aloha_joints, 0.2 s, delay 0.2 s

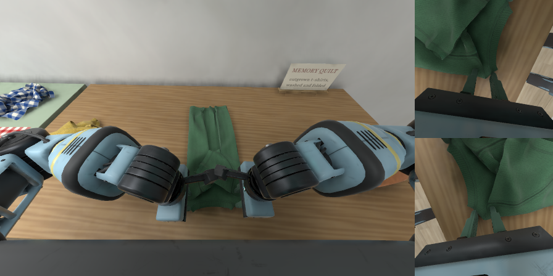R joints 111 36 -89 141 75 -87 15, 321 -90 817, 6 13 -99, 100 -1 6, 28. L joints 103 28 -82 139 72 -95 17, 313 58 815, 5 -14 -99, -100 0 -6, 28. Torso joints 331. Base. Head 0 52. Camera 213 0 1225, 62 0 -79, 0 -100 0
[1.792, 0.490, -1.434, 2.421, 1.255, -1.661, 0.295, 0.26, 1.930, 0.622, -1.545, 2.463, 1.301, -1.526, 0.270, 0.25, 0.331, 0.000, 0.000, 0.000, 0.001, 0.906]

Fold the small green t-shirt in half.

[1.790, 0.495, -1.434, 2.407, 1.255, -1.653, 0.278, 0.13, 1.926, 0.625, -1.546, 2.447, 1.301, -1.520, 0.252, 0.14, 0.331, 0.000, 0.000, 0.000, 0.004, 0.906]
